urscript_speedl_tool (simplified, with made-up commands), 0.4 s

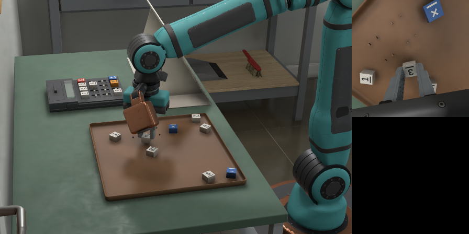R -63 755 1349, 0 100 0, 97 0 -22, 22. Base. Camera 791, 1 46 89, 100 -2 0

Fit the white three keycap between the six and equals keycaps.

speedl(in_tool([0.079, -0.060, -0.112, 0.01, 0.00, 0.33]), a=5)
rq_move(255)
set_base([0.000, 0.000, 0.000])
